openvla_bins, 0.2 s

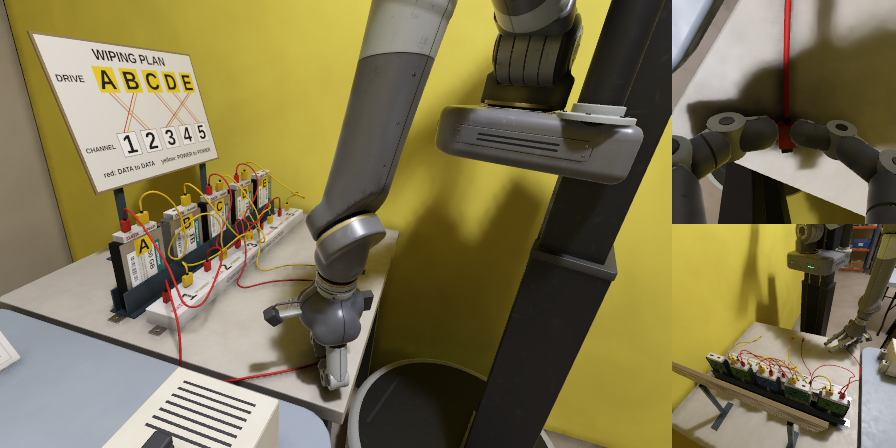R -24 238 575, -13 84 53, -30 -54 78, 8, tips 0 -17 158, 30 125 157, 0 15 159, -30 124 157. Base. Camera 454, 8 -92 -39

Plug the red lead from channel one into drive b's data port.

127 128 129 123 130 127 20 128 128 128 128 128 128 128 128 128 128 128 128 128 128 128
